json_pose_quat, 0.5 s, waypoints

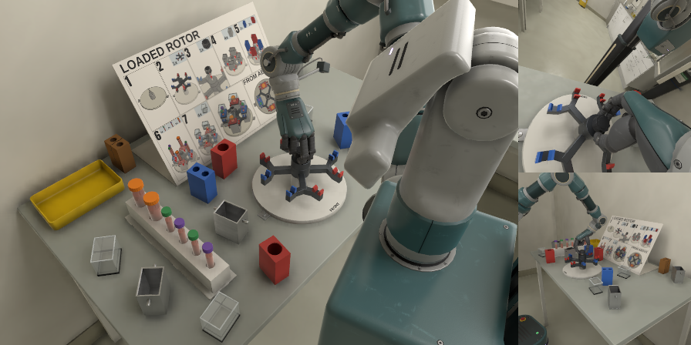R 347 -389 906, -1 0 -100, -73 69 1, 29, tips 15 25 125, 24 70 126, 6 68 125, -10 40 66, -21 39 59. Base. Camera 74 310 1583, 34 -62 -71, -88 -48 -1
{"arm": {"position": [0.347, -0.389, 0.906], "rotation": [0.005, 0.397, -0.918, -0.001], "gripper": 0.029, "thumb": [0.015, 0.025, 0.125], "index": [0.024, 0.070, 0.126], "middle": [0.006, 0.068, 0.125], "ring": [-0.010, 0.040, 0.066], "little": [-0.021, 0.039, 0.059]}, "base": [0.000, 0.000, 0.000]}

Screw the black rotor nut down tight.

{"arm": {"position": [0.347, -0.390, 0.906], "rotation": [0.003, 0.287, -0.958, 0.001], "gripper": 0.012, "thumb": [0.016, 0.040, 0.121], "index": [0.023, 0.063, 0.124], "middle": [0.006, 0.061, 0.123], "ring": [-0.010, 0.040, 0.063], "little": [-0.020, 0.039, 0.056]}, "base": [0.000, 0.000, -0.001]}
